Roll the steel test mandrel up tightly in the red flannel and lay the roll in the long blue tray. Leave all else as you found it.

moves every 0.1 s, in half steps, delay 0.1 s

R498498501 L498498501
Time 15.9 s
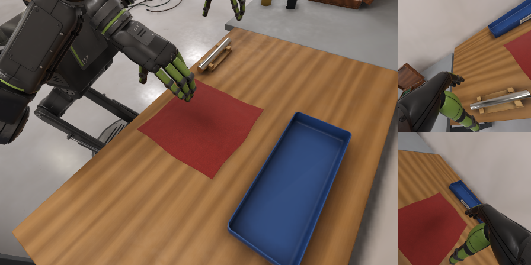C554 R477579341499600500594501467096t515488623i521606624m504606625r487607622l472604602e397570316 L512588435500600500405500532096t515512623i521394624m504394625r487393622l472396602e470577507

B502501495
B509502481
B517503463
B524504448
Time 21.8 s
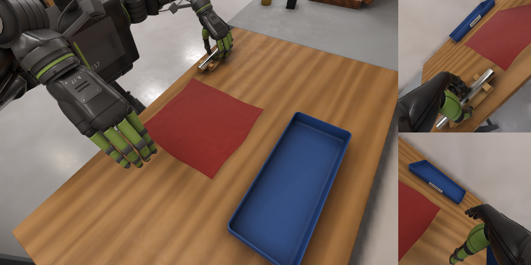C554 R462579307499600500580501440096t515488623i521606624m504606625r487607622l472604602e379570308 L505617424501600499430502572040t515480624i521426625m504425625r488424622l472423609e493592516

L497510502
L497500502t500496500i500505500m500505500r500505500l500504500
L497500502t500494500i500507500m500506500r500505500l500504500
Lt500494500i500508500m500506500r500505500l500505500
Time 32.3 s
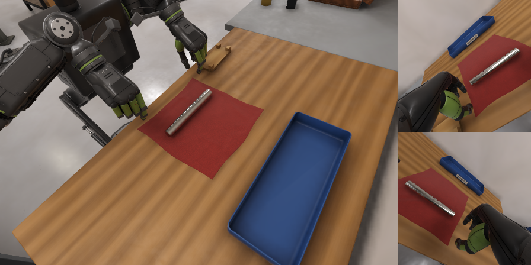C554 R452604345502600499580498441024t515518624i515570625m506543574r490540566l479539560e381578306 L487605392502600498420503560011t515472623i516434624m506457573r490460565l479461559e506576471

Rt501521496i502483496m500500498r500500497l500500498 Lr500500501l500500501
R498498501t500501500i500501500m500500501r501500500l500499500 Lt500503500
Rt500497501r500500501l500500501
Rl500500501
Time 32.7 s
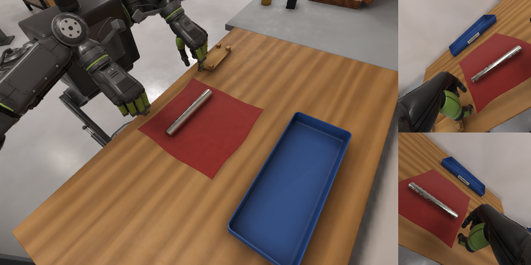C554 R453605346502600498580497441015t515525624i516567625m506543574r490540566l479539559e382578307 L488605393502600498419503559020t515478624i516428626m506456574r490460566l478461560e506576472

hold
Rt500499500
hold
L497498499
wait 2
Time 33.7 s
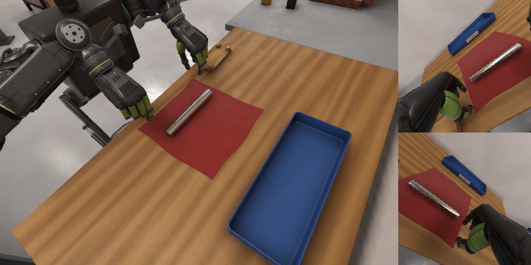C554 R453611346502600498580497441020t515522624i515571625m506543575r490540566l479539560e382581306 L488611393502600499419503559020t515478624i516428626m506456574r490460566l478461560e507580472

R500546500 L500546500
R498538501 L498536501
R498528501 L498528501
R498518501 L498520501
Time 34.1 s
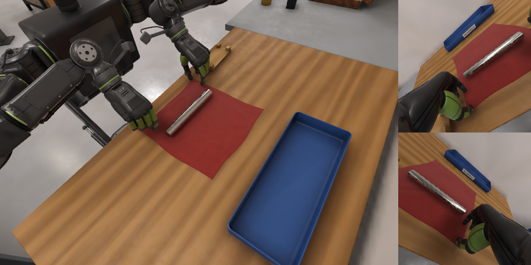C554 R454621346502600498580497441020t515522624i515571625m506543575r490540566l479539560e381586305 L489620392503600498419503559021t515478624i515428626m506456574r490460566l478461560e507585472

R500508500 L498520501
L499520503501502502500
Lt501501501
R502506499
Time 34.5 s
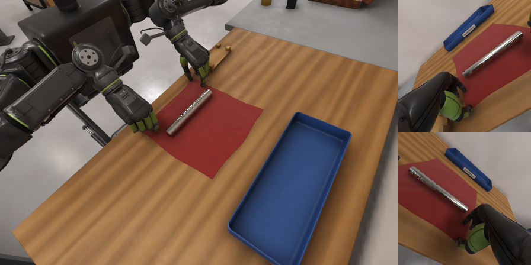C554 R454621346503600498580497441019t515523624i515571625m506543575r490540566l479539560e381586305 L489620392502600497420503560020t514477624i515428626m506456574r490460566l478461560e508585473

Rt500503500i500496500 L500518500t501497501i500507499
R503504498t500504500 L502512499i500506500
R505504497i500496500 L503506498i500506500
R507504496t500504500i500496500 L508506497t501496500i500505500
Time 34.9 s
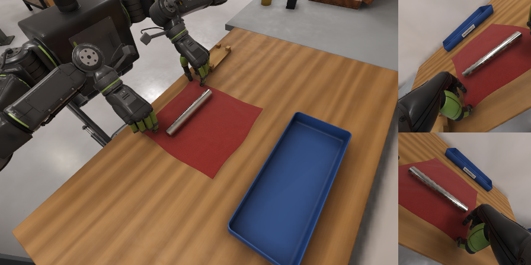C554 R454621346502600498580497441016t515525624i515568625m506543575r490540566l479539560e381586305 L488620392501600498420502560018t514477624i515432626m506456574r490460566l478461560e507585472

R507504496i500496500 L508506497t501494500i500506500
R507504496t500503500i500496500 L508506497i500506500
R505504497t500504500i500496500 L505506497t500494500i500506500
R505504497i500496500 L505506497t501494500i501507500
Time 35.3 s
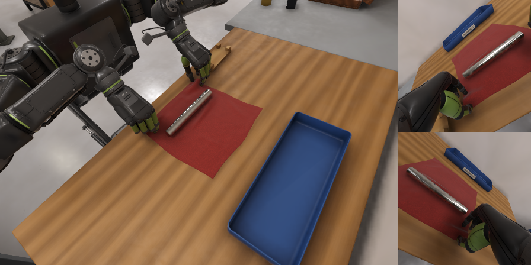C554 R455621345502600498580497441012t515527624i516564625m506543575r490540566l479539560e381586305 L490619391501600498420502560012t515474625i515438626m506456574r490460566l478461560e508585472

R507504496t500504500i500495500 L505506497t501494500i501507500
R507504496t500504500i500495500 L505508497t501494500i501507500
R505504497i500495500 L505508497t500494500i501508499
R504504495t501504500i501495500 L505508497t500493499i501508498
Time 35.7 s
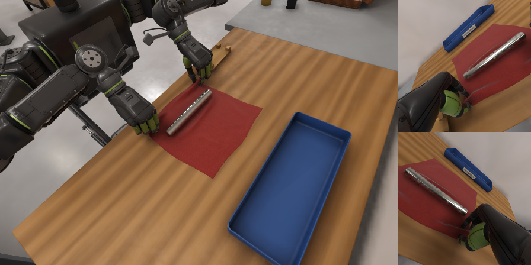C554 R456621344502600498580497441005t514531624i516558626m506543575r490540566l479539560e382586306 L491619391502600498420503560004t515469625i516444627m506456574r490460566l478461560e508585472

R504504495t501504500i501495500 L505508497t500493499i501507498
Rt501504500i501495500 L505508497t501493500
Rt500504500i500495499 Lt501496499i500501500
Rt500504500i501494498 Lt501491497i501506498m500500498r500500499l501500499
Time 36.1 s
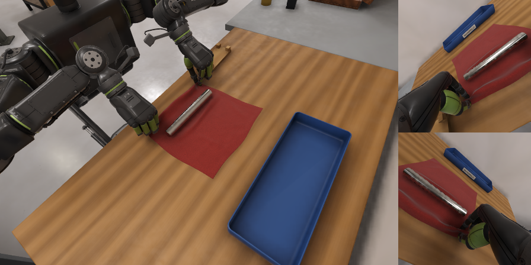C554 R457621344502600498581497441000t515534624i517553626m506543575r490540566l479539560e382586306 L491619390502600498420502560000t514466625i517450625m506456574r490460566l478461560e508585472

R502502499t500505500 L503506501t502486495i502512495m500500497r500500497l501500497
R506490494t500505500 L506494498t502485495i502512495m500500497
R509478492t500501500 L510480494i502512495m500500497r500500497
R514464489i500497500 L517464489m500500497r500500497l501500498
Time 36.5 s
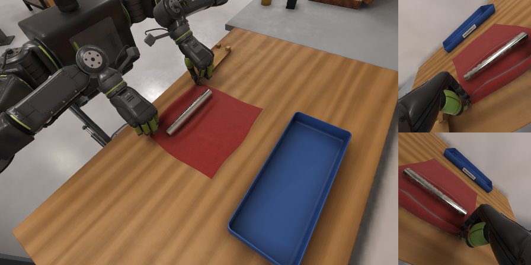C554 R458620343502600498580497441000t515536625i517551625m506543575r490540566l479539560e382585306 L492619390501600499420502560000t515465625i517451625m506456572r490460564l479461557e507585472

R516456485 L520456487m500500497l501500498
R522458479 L528460484m500500497r500500497l500500498e496478491
R529466474t501507498m500500499r500500499 L535468480499500498500m500500497r500500497l500500498e497482492
R537480469t501511497i501494498m500500497r500500497l500500498 L539482475m500500497l500500498e499494487
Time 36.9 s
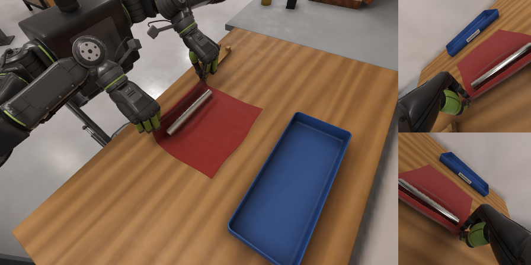C554 R462612339502600498580497441000t515535625i517550625m506543575r490540566l479539560e384582307 L498611386502600499420502560000t515465625i517451625m506456568r490460560l479461555e507581470

R538496466t502515495i502490496l501500497 L542496473m500500497r500499497l500499498e500504486
R536512470t501514496m500500497r500500497 L539510475m500500497l500499498e500508486
R532520475m500500497r500500497l501501497 L534520478m500499498e501510490
R521526482m500500497r500500497 L524528485m500499498r499499499l500499499
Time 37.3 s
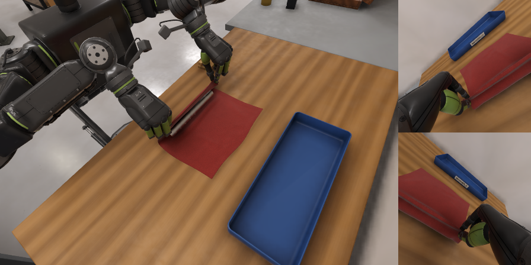C554 R471613332502600498581498441000t515537625i518550625m506543571r490540563l479539557e387583307 L507611380502600498420502560000t515465625i517451625m506456564r490459557l479460552e507582467

R511528488m500500497r500500497l501500498 L512530492l500499499
R502528496m500500497r500500497l500500498 L504526500r499499499
R497524499m500500497l500500498 L498522504r500498499
R496514500m500500497r500501497l500500498 L496514505
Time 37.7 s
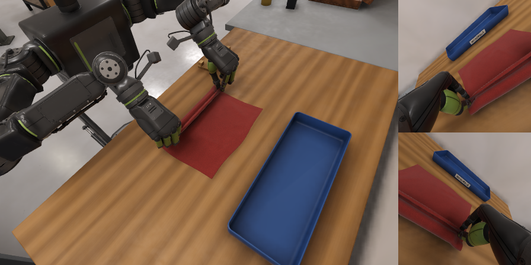C554 R473618330502600498581497441000t516537625i518551625m506543567r490540560l479540554e387586307 L509617378502600498420503560000t515465625i517451625m506455563r490459556l478459551e507585467

R496506500500502500500m500500497l500501498
hold
Rm500501498r500501499
R494500499l500501499
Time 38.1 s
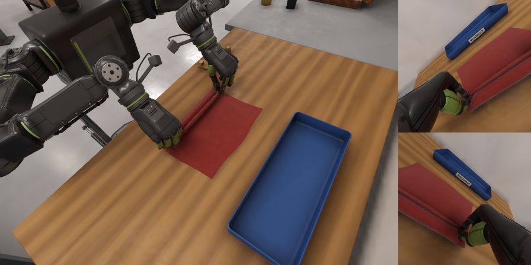C554 R473620330502600498580497440000t516537625i518551625m506544563r490541557l478541552e387586307 L509618378502600498420503560000t515465625i517451625m506455563r490457556l478459551e508585467

Rt501512496i501490496 Lt501486496i502511496
Rt500505498i499499499m500500504r500499502l500500501 Lt501494498i500502499m500501504r500502502l500500501
Rt500494499i498510500m500499509r500499504l500499503 Lt500504499i498489500m500502508r500502507l501502506
Rt500489500i498516500m500500508r500499507l500498505 Lt500509500i497480502m500501507r500502506l501502505
Rt499487500i498516500m500500503 Lt500510500i498480500m500500506l500501503
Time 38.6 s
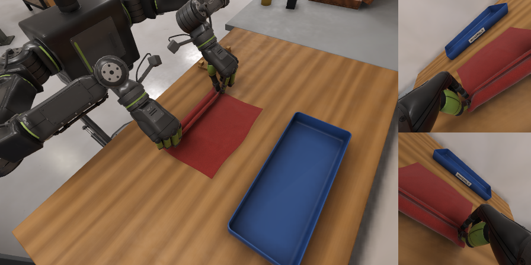C554 R473620330502600498580497440002t516534624i516558625m506543571r490540561l478540554e387586307 L509618379502600498420503560002t515467624i516443626m506457569r490459561l479460556e508585468

Rt499492500i499510500m500500502r500500504 Li499489499m500500502r500500502l500500502
Ri500503500m500500502l501500502 Lt500503500i500498499m500500502r500500502
Rr500500502 Lm500500502r500500502
Ri500499500m500500502 Lr500500502l500500502
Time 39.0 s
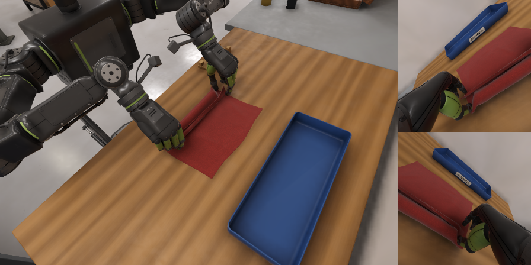C554 R473620330502600498580497440015t515526624i515568625m506544573r490540565l479539557e387586307 L509618379502600498420503560015t515474624i515432625m506457572r490460564l478460557e508585468

Rl500500502 Lm500500502r500500502
R498490501 L498492501
R496470498 L500480504
R493452504498500497500 L503466505
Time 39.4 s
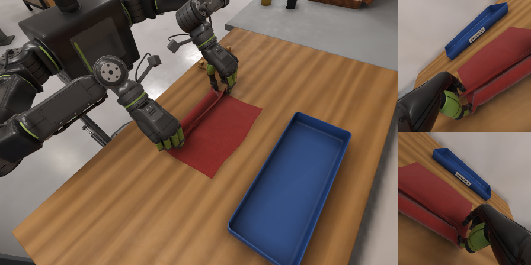C554 R473617329502600498580497440015t515526624i515567625m506543574r490540566l479539559e387585307 L509617379502600498420503560014t515474624i515432625m506457574r490460566l478460559e507585468

R488450526494500490500 L506454510
R487462554488500484500 L509452518
R488484577483500478500 L515456531501504502500
R488502589481500474500 L520466539501506502500
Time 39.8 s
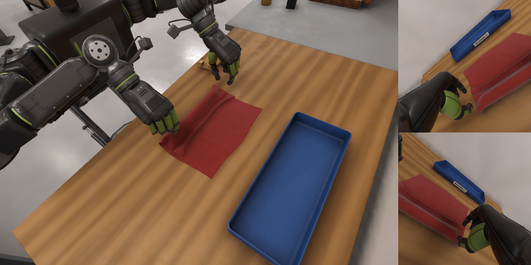C554 R471610339514599490579483441015t515526624i515567625m506543574r490540566l479539559e389581308 L512607383502600499421502561014t515474624i515432625m506457574r490460566l478460559e507581471

R490510587481500474500 L523476543501506502500
R491510579483500478500e555492527 L520484542501506502500
R490508570485500481500e553472530 L517486537501506502500
R491506560486500483500e548456534 L514488534501506502500
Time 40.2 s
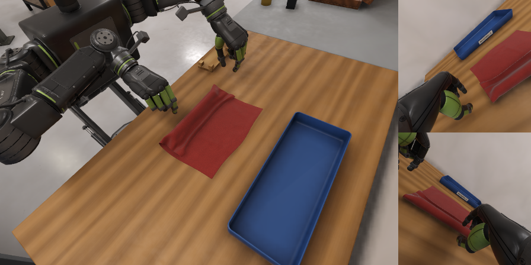C554 R470612356531592477574462445015t515526624i515567625m506543574r490540566l479539559e400579313 L516604392500600499423501564014t515474624i515432625m506457574r490460566l478460559e507581480

R492504548489500486500e540456533 L513490527502506499500
R494504535494500490500e530466528 L508492521
R496500517e513482513
Re502494503 L498496501500500500500
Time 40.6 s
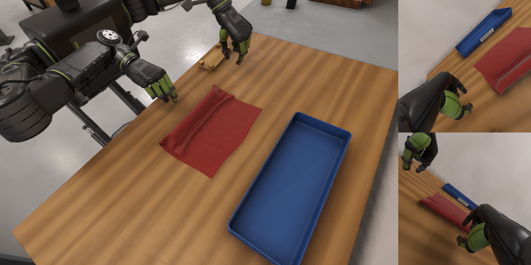C554 R469612364538588472571453447015t515526624i515567625m506543574r490540566l479539559e406572319 L519602396500600500425500566014t515474624i515432625m506457574r490460566l478460559e506581484

R496498498500500500500
hold
hold
R498498501
hold
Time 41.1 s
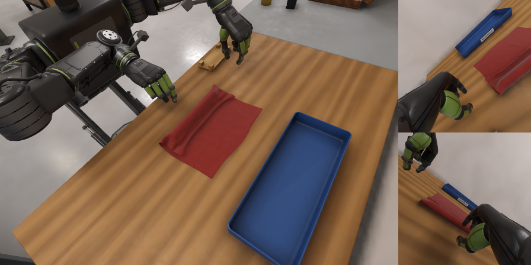C554 R469612364538588472571453447015t515526624i515567625m506543574r490540566l479539559e406571319 L519602396500600500425500566014t515474624i515432625m506457574r490460566l478460559e506581484

R499500498
R498500497
hold
L497498499
hold
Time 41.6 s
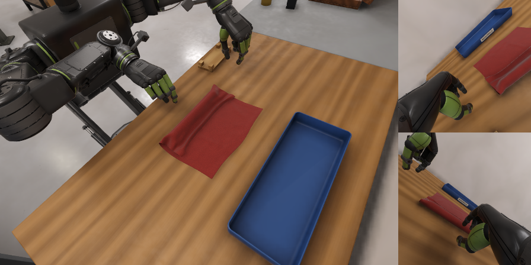C554 R469613363538588472571453447015t515526624i515567625m506543574r490540566l479539559e406571319 L519602396500600500425500566014t515474624i515432625m506457574r490460566l478460559e506581484

hold
Rt509505501i500504501m500500504r500500501
Rt535520495i501533498m499506525r500498510l500499503
Rt550539481i503557488m496543550r497519544l498504525
Rt543554464i509562477m498596533r493568551l489534544
Rt512559456i508544474m500602502r492601523l485572531
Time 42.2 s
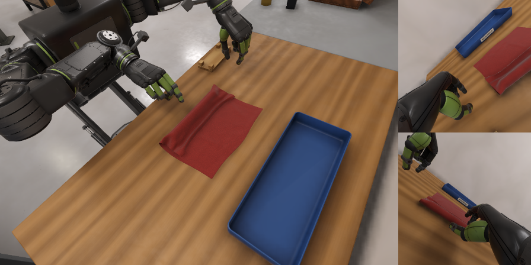C554 R469613363538588472571453447027t565560609i519620616m505583625r488556609l478543585e406571319 L519602396500600500425500566014t515474624i515432625m506457574r490460566l478460559e506581484

Rt491545464i507521482m500570478l485576505
Rt487524480i504509491r499540482l487548486
Rt492507495i502504496m500507493r500511490l497516489
R497500499t495501501r500506493l498507493
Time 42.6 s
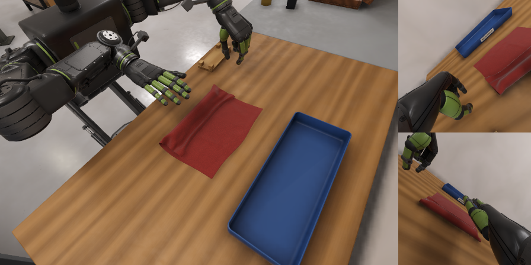C554 R469613363538588472571453447029t558603573i526642598m505652603r483639604l462617591e406571319 L519602396500600500425500566014t515474624i515432625m506457574r490460566l478460559e506581484

R497518499r500506494l499505494e502498503
R498540501r500504496e508494509
R500558500t500501500e513492513
R501566497e517492515
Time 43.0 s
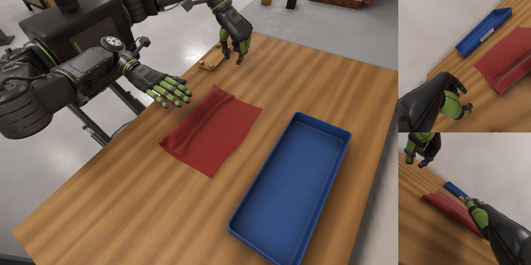C554 R470621363538588472571453447030t555603575i526643597m505653602r482645598l461622585e408570320 L519602396500600500425500566014t515474624i515432625m506457574r490460566l478460559e506581484

R499564498l500500501e520494516
R499554498e520498516
R499542498l500500501e517496515
R499530498e513496513
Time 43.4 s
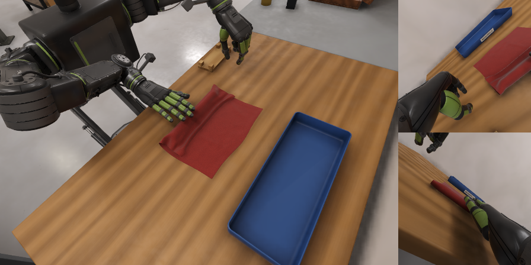C554 R470633363538588472571453447030t556604575i526643597m505653602r482645598l461622586e412570324 L519603396500600500425500566014t515474624i515432625m506457574r490460566l478460559e506581484

R507516493l500500499
R518508484
R532504472
R546502464r500497503
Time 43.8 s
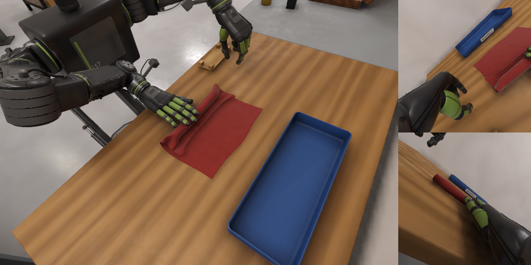C554 R474635359539588471570452448030t555604575i526645595m505653602r482646596l460623584e412569324 L519602396500600500425500566014t515474624i515432625m506457574r490460566l478460559e506581484

R554500458i501497503l500500501
R558498453
R560496450i501500500r500501499l500497504
R562498448i500501499l500499502
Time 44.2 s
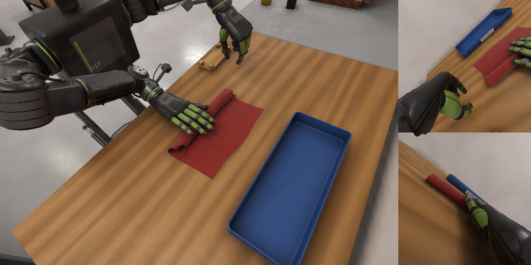C554 R487634350539588471570452448028t556605572i527642598m505653602r482644598l461623585e409569322 L519602396500600500425500566014t515474624i515432625m506457574r490460566l478460559e506581484

R561498451
R560498452t500498503
R554498458t500498503l500500499
R549498462
